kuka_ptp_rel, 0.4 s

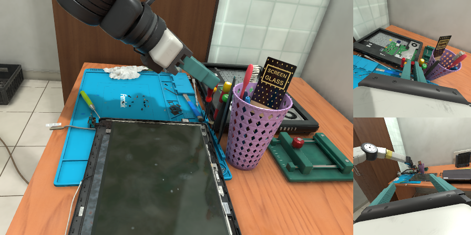R joints 18 40 1 123 87 77 13, 562 -25 256, 30 95 -7, 95 -30 1, 110. L joints 41 69 25 53 72 -37 -84, 803 682 125, 45 70 -56, 84 -54 -1, 11. Camera 1042 243 343, -48 69 -54, 77 62 12

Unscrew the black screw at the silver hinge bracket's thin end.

R: PTP_REL {A1 -0.05, A2 0.08, A3 0.03, A4 -0.10, A5 0.01, A6 -0.03, A7 0.06}
L: PTP_REL {A1 7.70, A2 -3.60, A3 -5.37, A4 3.81, A5 -6.28, A6 34.27, A7 -9.85}
L: GRIP(0.0)
